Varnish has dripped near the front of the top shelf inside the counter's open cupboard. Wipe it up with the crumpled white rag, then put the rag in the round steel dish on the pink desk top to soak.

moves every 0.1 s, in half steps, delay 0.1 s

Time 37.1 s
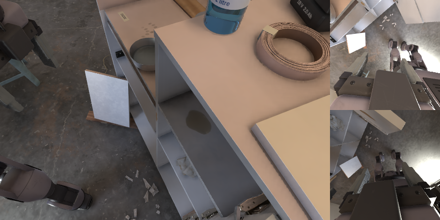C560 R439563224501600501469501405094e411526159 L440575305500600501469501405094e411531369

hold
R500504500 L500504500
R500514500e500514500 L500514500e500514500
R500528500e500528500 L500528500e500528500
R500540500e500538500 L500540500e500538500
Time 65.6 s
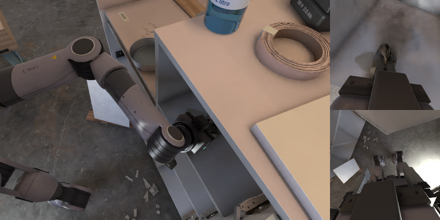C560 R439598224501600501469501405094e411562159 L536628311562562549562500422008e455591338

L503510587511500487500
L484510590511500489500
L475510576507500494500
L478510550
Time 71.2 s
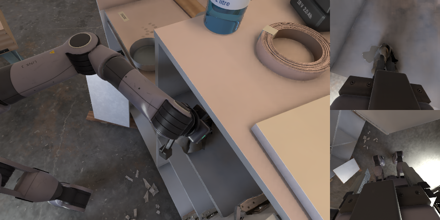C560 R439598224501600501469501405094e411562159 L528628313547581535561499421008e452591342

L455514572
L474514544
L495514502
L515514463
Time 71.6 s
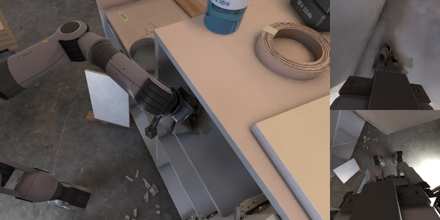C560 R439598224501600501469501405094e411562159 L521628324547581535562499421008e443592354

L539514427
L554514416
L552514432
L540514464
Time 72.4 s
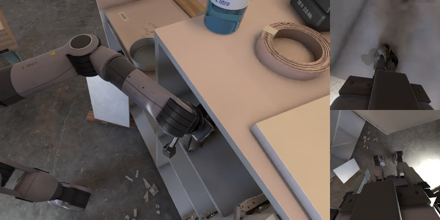C560 R439598224501600501469501405094e411562159 L531628315546581535562499421008e453591341

L459514576
L468514543
L491514501
L512514459
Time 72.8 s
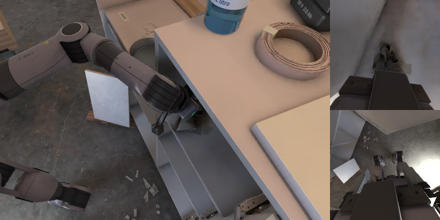C560 R439598224501600501469501405094e411562159 L525628327547581535562499421008e444592353

L524514417
L527514403
L524514417
L522514433
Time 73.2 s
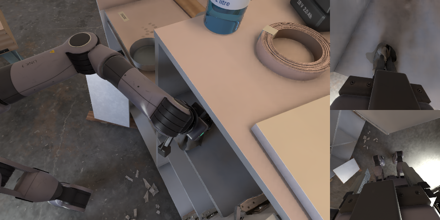C560 R439598224501600501469501405094e411562159 L529628312546581537563500422008e452591343

L525514435
L530514430
L530514428
L527514437
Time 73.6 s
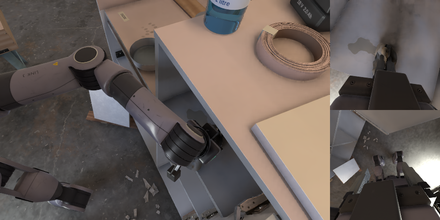C560 R439598224501600501469501405094e411562159 L535628298545581537563500422008e458591330

L516514463
hold
hold
hold
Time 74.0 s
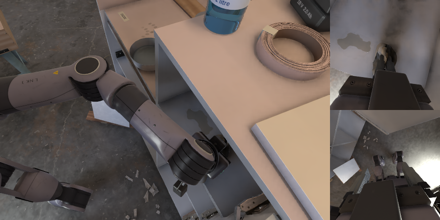C560 R439598224501600501469501405094e411562159 L537628292546581537562500422008e461590322

hold
hold
hold
hold
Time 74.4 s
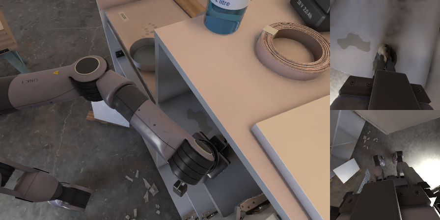C560 R439598224501600501469501405094e411562159 L537628292546581537562500422008e461590322

hold
hold
hold
hold
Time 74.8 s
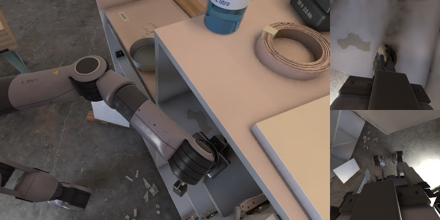C560 R439598224501600501469501405094e411562159 L537628292546581537562500422008e461590322

hold
L503512519501500498500
L505512553507498492500
L507510586511494487500
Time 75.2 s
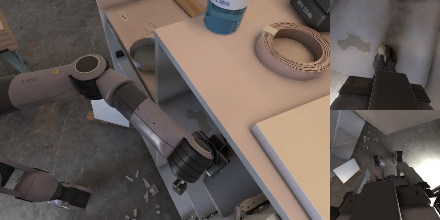C560 R439598224501600501469501405094e411562159 L537628294548580537562499422008e460590323

L506510595514494486500
L501512584511494489500
L495512567506496496500
L485512567504498500500
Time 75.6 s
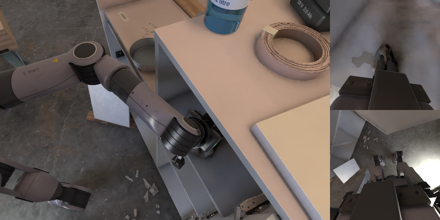C560 R439598224501600501469501405094e411562159 L538628311554572544565498424008e456591335

L470514576
L462514575
L464514559
L479514526
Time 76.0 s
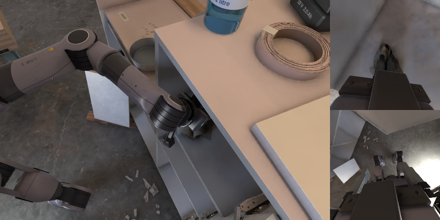C560 R439598224501600501469501405094e411562159 L532628325555571545564498423008e449592347

L499514491
L520514459
L538512431
L542512431
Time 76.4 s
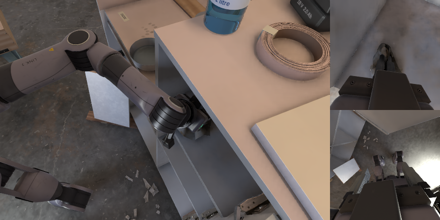C560 R439598224501600501469501405094e411562159 L533628321554571546565500424008e450592346

L534512445
L517512474
L495512509
L474512539
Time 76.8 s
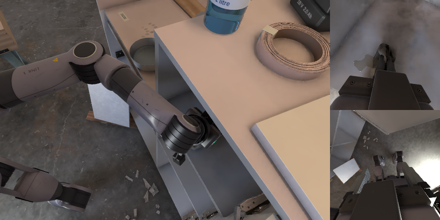C560 R439598224501600501469501405094e411562159 L538628313554571546565500424008e456592336

L459512568
L459512572
L470512559
L490514531
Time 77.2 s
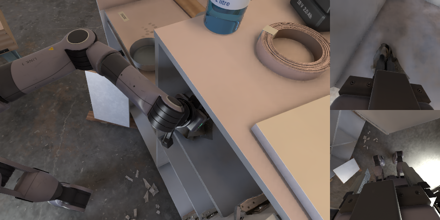C560 R439598224501600501469501405094e411562159 L531628324555571545564499423008e449592347

L514512497
L531512465
L543512435
L537514428
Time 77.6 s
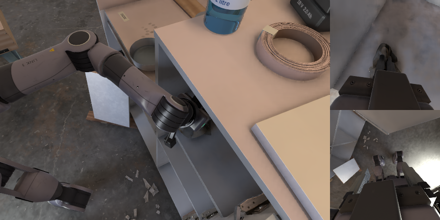C560 R439598224501600501469501405094e411562159 L534628322553571546565500424008e450592346

L522512438
L503512469
L486512503
L471512540
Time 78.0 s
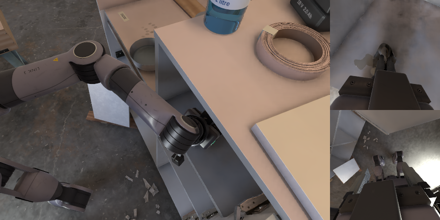C560 R439598224501600501469501405094e411562159 L538628312554570546565499424008e456592336

L463514572
L472512577
L483514566
L500514534
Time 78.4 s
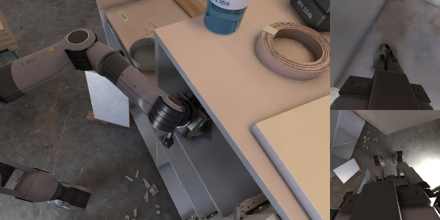C560 R439598224501600501469501405094e411562159 L532628324555571545564499423008e449592347

L511512498
L522514459
L528514427
L524514421
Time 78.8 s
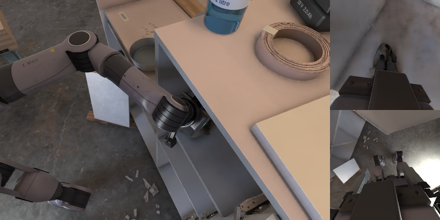C560 R439598224501600501469501405094e411562159 L534628322554571546565500424008e450592346

L517514436
L505514470
L495512507
L486514546
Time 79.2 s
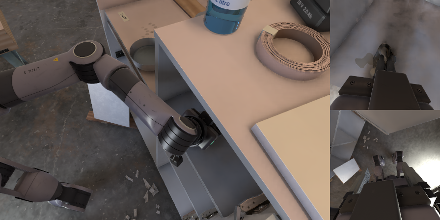C560 R439598224501600501469501405094e411562159 L537628312554570546565499424008e456592337

L478514579
L477514581
L479514565
L484514541
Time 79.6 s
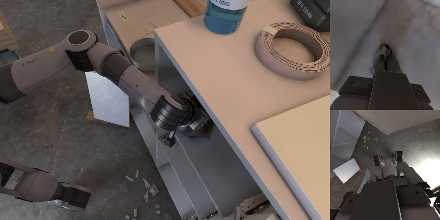C560 R439598224501600501469501405094e411562159 L533628325555571545564499423008e450593347

L491514522
hold
hold
hold
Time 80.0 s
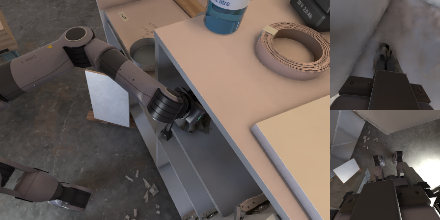C560 R439598224501600501469501405094e411562159 L531628328555571545564499423008e447593350

L490514509500498504500
L459514512499496508500
L443514508497494512500
L472514489
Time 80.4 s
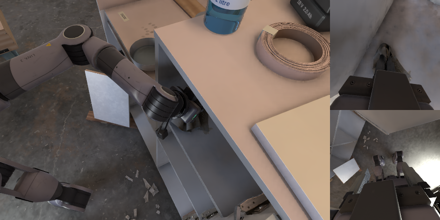C560 R439598224501600501469501405094e411562159 L526628329553572545565499424008e445593352

L515514467
L550514444
L566514436
L559514443
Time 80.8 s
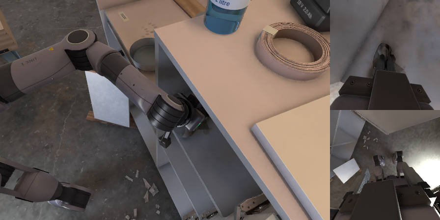C560 R439598224501600501469501405094e411562159 L531628322550573546567501426008e449592347

L537512465
L503512497
L473512526
L445512552
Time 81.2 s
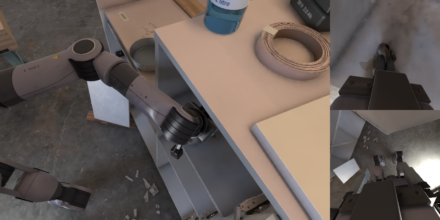C560 R439598224501600501469501405094e411562159 L535628317551573545566501425008e455592339

L434514564
L444514560
L467514541
L503514510
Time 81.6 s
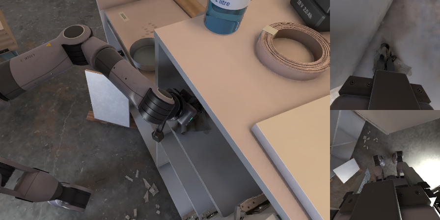C560 R439598224501600501469501405094e411562159 L524628328552573545566500425008e445593352

L534514479
L558514452
L561514436
L547514439
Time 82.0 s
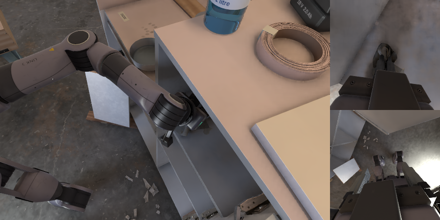C560 R439598224501600501469501405094e411562159 L532628322550573546567501426008e450593347

L525512458
L494512489
L468514522
L448512555
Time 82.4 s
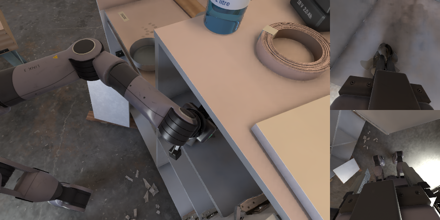C560 R439598224501600501469501405094e411562159 L534628316551573546566500425008e454593339

L445512571
L459514566
L480514546
L505514510
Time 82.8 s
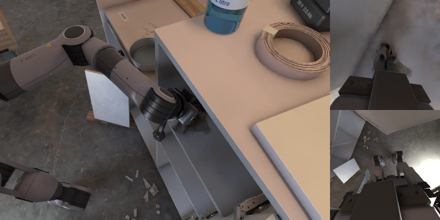C560 R439598224501600501469501405094e411562159 L525628328551573545566500425008e446593352

L526514478
L545514445
L550514427499502502500
L541514434
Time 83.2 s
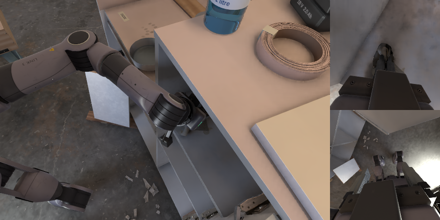C560 R439598224501600501469501405094e411562159 L531628322550573546567501426008e449593347

L523514457
L500512494
L481512527
L461512560
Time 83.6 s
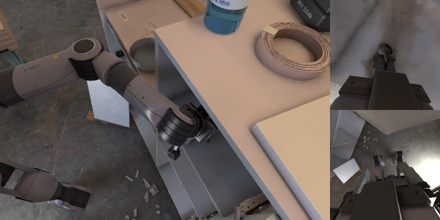C560 R439598224501600501469501405094e411562159 L534628316551573545566500425008e454593339

L460514558499500504500
L489514496496502509500
L516514431495504513500
L529514393
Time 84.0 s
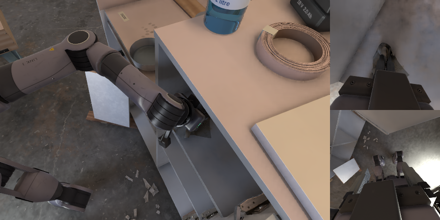C560 R439598224501600501469501405094e411562159 L530628320550575543565501424008e449593347

L532514390
L531514392
L528514406
L516514442
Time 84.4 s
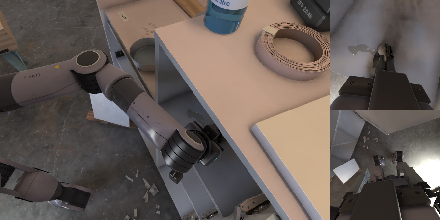C560 R439598224501600501469501405094e411562159 L536628298549576542564501424008e459592329

hold
hold
hold
hold
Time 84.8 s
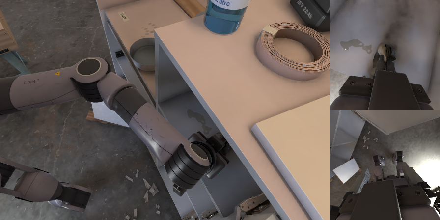C560 R439598224501600501469501405094e411562159 L537628294549576542564501423008e461592322

hold
L506512513500502500500
L515512549505502493500
L523512584511502487500
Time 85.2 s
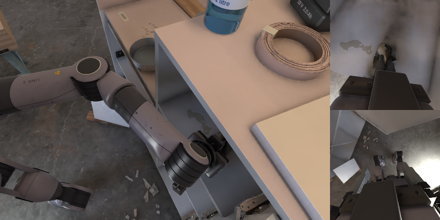C560 R439598224501600501469501405094e411562159 L538628296551576542563500422008e460592323

L524510597514500486500
L520510592514500486500
L510510575514500486500
L493510566511500487500
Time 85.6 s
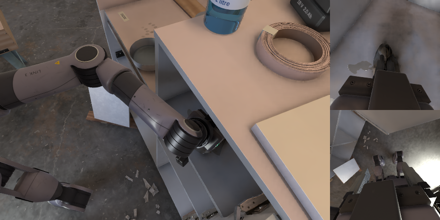C560 R439598224501600501469501405094e411562159 L542628314560565547562500422008e457593334

L478510573510500491500
L469512574506500496500
L469512559
L477512532
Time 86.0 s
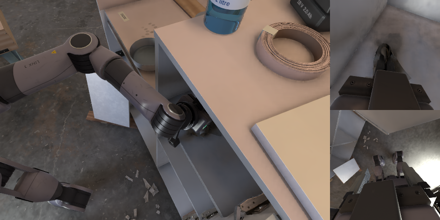C560 R439598224501600501469501405094e411562159 L538627327565558550561499421008e450594347

L494512498
L514512465
L531512437
L538512429
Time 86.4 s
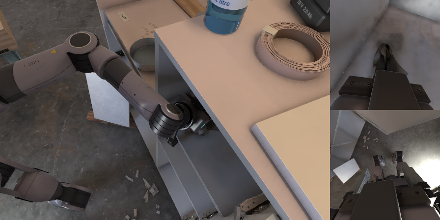C560 R439598224501600501469501405094e411562159 L538627325564558551562500422008e449594347

L533512442
L519512469
L499512502
L481512531
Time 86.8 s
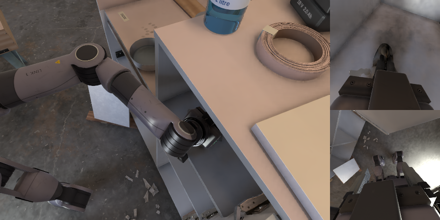C560 R439598224501600501469501405094e411562159 L543627316564558551562500422008e456594337

L465512562
L462512571
L470512561
L488512536
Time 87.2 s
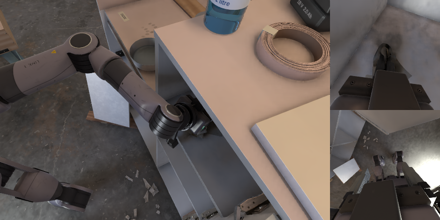C560 R439598224501600501469501405094e411562159 L537627326565558550561499421008e450594347

L509512504
L525512473
L536512441
L534512430
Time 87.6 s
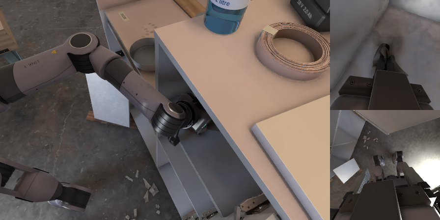C560 R439598224501600501469501405094e411562159 L539627325564558551562500422008e450595347

L521512435
L505512461
L489512496
L477512532
